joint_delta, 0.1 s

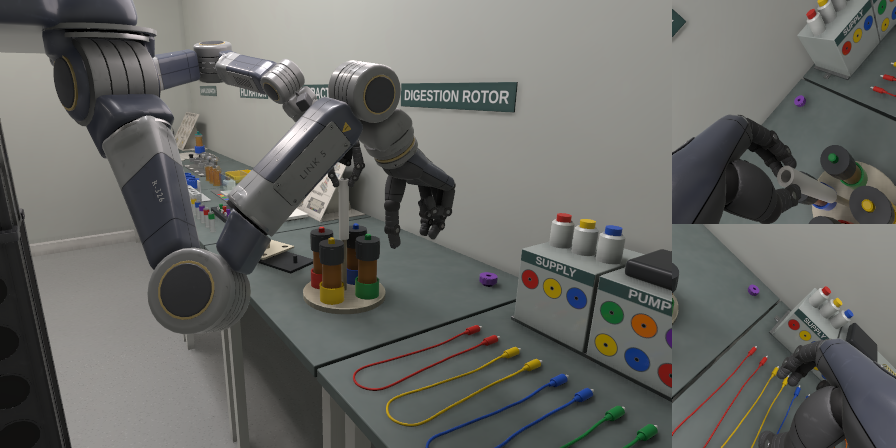R joints 71 43 -43 106 50 -97 -11, 452 -381 1033, 0 0 -100, 99 15 0, 57, tips 15 10 124, 24 83 125, 6 83 125, -10 40 66, -21 39 60. L joints 13 100 -99 90 64 -63 69, 525 -54 1050, 2 -2 -100, -95 32 -2, 14, tips 15 -33 124, 23 -63 126, 6 -62 125, -10 -43 56, -22 -42 51. Torso joints 631. Base. Camera 27 -891 1245, 48 83 -29, 87 -50 -1

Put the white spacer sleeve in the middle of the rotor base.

R500499500500500500500499t500500500i501500500m500500500r500500500l500500500 L497461475499451517522486t502488497i499507498m500505498r500500500l501500500 B500500500
